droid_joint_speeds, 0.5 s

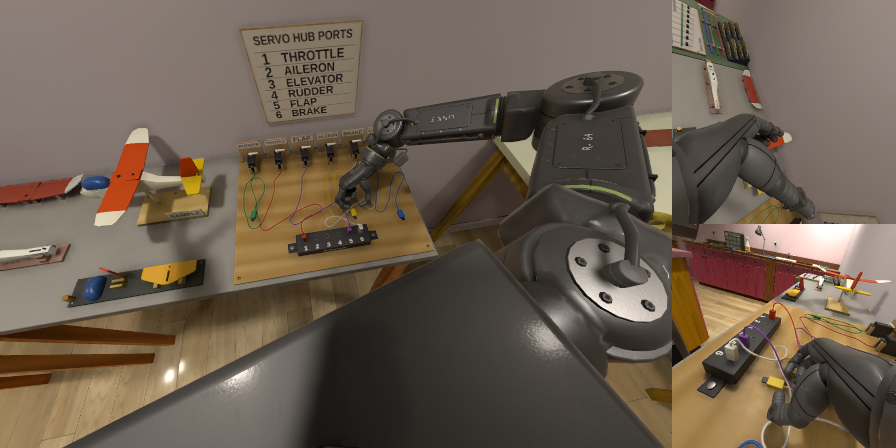R joints 90 65 -116 103 -43 57 130, 378 -208 12, -49 14 -86, 28 96 0, 13, tips 14 21 91, 14 58 92, 5 37 62, -8 34 55, -18 33 50. L joints -12 106 43 141 -111 60 -12, 461 211 361, 68 -69 -25, -56 -71 43, 81, tips 13 10 103, 18 -89 104, 3 -89 105, -11 -90 102, -24 -88 86. Torso joints 703. Base. Head -26 60. Camera 112 -29 490, 44 -21 -87, -43 -90 0

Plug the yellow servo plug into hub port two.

[-0.06, -0.04, -0.01, 0.01, -0.03, -0.06, -0.03, 0.83, 0.000, 0.000, 0.000, 0.000, 0.000, 0.000, 0.000, 0.000, 0.000, 0.000, 0.000, 0.000, 0.000, 0.000, 0.000, 0.00, 0.00, 0.00, 0.00, 0.00, 0.00, 0.00, 0.00, 0.000, 0.000, 0.000, 0.000, 0.000, 0.000, 0.000, 0.000, 0.000, 0.000, 0.000, 0.000, 0.000, 0.000, 0.000, 0.000, 0.000, 0.000, 0.000, 0.00, 0.00]
